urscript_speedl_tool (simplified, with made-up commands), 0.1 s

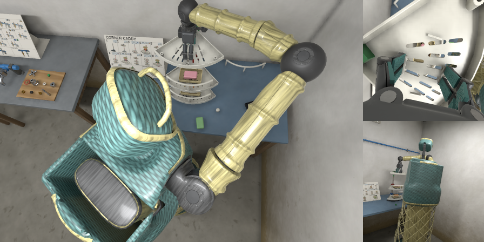R -11 822 696, -1 100 -1, -14 -1 -99, 90. Base. Camera 1297, -6 94 35, 100 6 0

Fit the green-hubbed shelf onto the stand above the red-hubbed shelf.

speedl(in_tool([0.005, -0.003, 0.068, 0.00, 0.00, 0.00]), a=5)
rq_move(85)
set_base([0.000, 0.000, 0.00])
